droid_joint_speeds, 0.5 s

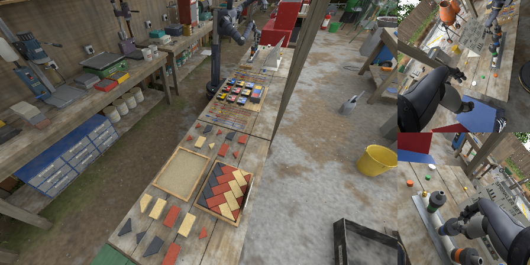R joints 60 27 -65 126 43 -91 52, 440 -1 212, 0 1 -100, 85 52 0, 8, tips 15 34 125, 24 56 126, 7 56 125, -10 43 56, -22 41 51. L joints 83 97 -50 97 120 -93 -35, 369 480 423, 0 -1 -100, -71 71 -1, 60, tips 15 -10 124, 24 -84 125, 6 -84 125, -10 -40 66, -22 -39 59. Torso joints 732. Base. Camera 864 -2421 959, -34 60 -72, 89 45 -5

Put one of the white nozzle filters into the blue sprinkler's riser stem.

[0.00, 0.00, -0.01, -0.01, 0.00, 0.01, 0.00, 1.00, 0.000, -0.007, 0.003, 0.001, 0.002, 0.001, -0.001, 0.002, 0.001, 0.000, 0.000, 0.000, 0.000, 0.000, 0.000, 0.00, 0.00, 0.00, 0.00, 0.00, 0.00, 0.00, 0.37, 0.000, 0.000, 0.000, 0.000, 0.000, 0.000, 0.000, 0.000, 0.000, 0.000, 0.000, 0.000, 0.000, 0.000, 0.000, 0.000, 0.000, 0.000, 0.000]
